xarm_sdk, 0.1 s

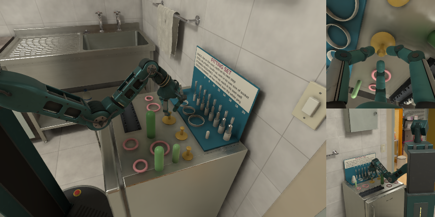R 473 396 67, 7 7 -99, -90 -42 -10, 28, tips 0 -22 152, 19 11 152, -19 11 153. Base. Camera 600 -256 588, -19 77 -61, 97 25 2
arm.set_servo_cartesian([472.5, 395.9, 66.8, -174.4, 1.9, -64.5])
arm.set_gripper_position(159)
arm.move_thumb(0.0, -22.1, 152.3)
arm.move_index(18.8, 10.9, 152.5)
arm.move_middle(-19.5, 11.2, 152.9)
base.move(0.0, 0.0, 0.0)

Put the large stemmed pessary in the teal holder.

arm.set_servo_cartesian([472.6, 396.1, 49.0, -174.3, 1.9, -64.6])
arm.set_gripper_position(160)
arm.move_thumb(0.0, -22.2, 152.3)
arm.move_index(18.7, 11.3, 152.4)
arm.move_middle(-19.9, 12.0, 152.8)
base.move(-0.1, 0.0, 0.0)
